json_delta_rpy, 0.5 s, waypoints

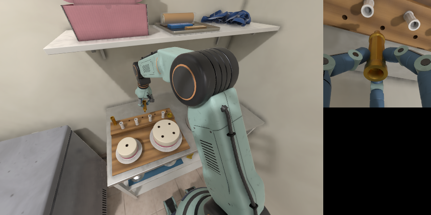R 569 105 206, 15 5 -99, 25 96 9, 18, tips 0 -19 146, 15 8 146, -13 7 146. Base. Head -21 45. Camera 48 181 683, 66 -25 -71, -36 -93 0

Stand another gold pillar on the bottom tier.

{"arm": {"position": {"x": -33.8, "y": -120.7, "z": 11.0}, "rotation": {"roll": -0.5, "pitch": 0.8, "yaw": -14.4}, "grip": 0.02, "thumb": {"thumb_x": 0.0, "thumb_y": 8.3, "thumb_z": -3.5}, "index": {"index_x": -11.3, "index_y": -6.4, "index_z": -5.6}, "middle": {"middle_x": 11.0, "middle_y": -5.9, "middle_z": -5.6}}}
